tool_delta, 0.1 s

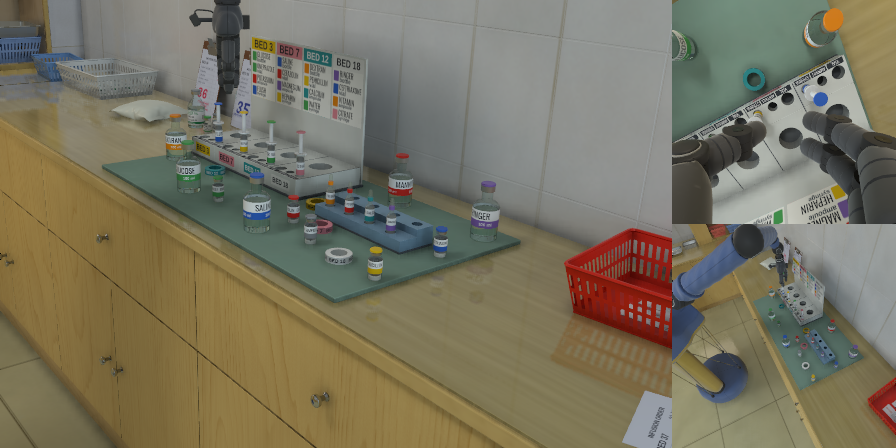R -240 327 1843, 0 100 5, -13 -5 99, 36, tips 0 -30 176, 15 28 178, -15 29 178. Base. Camera 544, 1 34 94, 100 -4 0

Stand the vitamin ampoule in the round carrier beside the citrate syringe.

R476452491504500510499t500501500i500501500m500500500 B500500500
